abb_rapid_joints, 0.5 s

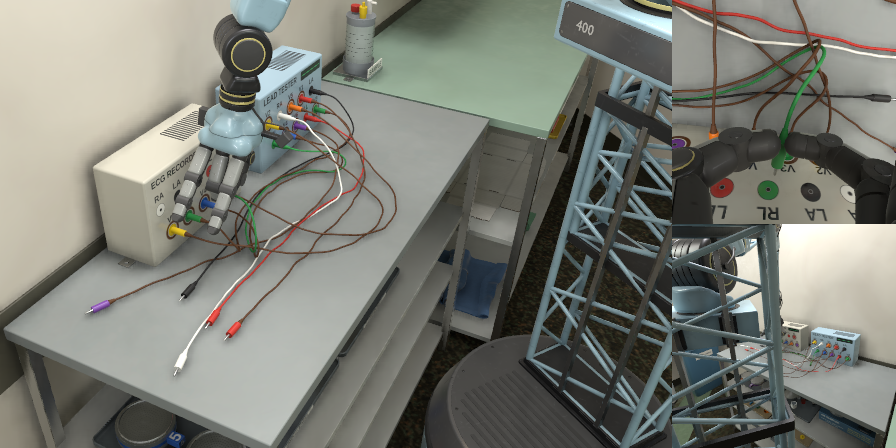R joints 35 60 9 98 -21 16 -53, 685 -322 110, 13 -3 -99, 73 68 8, 2, tips 0 -15 158, 30 117 164, 0 11 160, -30 126 156. Torso joints 756. Base. Camera 1052 678 790, -42 -70 -57, -87 49 4
MoveAbsJ [34.9,59.8,9.2,98.3,-21.4,15.8,-52.9], vmax, fine, tool0;
g_MoveTo 2.5;
Set_thumb [0.0,-15.2,157.8];
Set_index [30.3,116.6,163.9];
Set_middle [0.0,10.6,159.9];
Set_ring [-30.3,126.1,155.7];
Set_torso [756.0];
Set_base [0.0,0.0,0.0];

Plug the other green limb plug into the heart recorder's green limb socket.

MoveAbsJ [34.6,60.4,8.7,97.4,-20.7,16.3,-51.9], vmax, fine, tool0;
g_MoveTo 0.0;
Set_thumb [0.0,-4.3,151.8];
Set_index [30.3,121.6,159.3];
Set_middle [0.0,-7.3,148.9];
Set_ring [-30.3,125.3,156.2];
Set_base [0.2,0.0,0.0];
